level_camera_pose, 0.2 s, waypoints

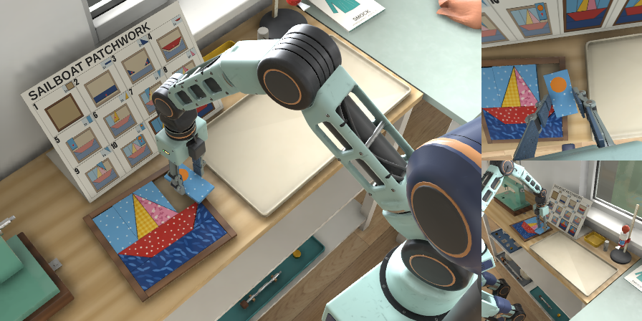R -129 1114 707, 1 100 -1, 63 0 77, 52. Base. Camera 1177, -1 83 56, 100 1 0
R468779427501600499563500577052 B500500500

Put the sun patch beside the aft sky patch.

R461780426500600500575500566049
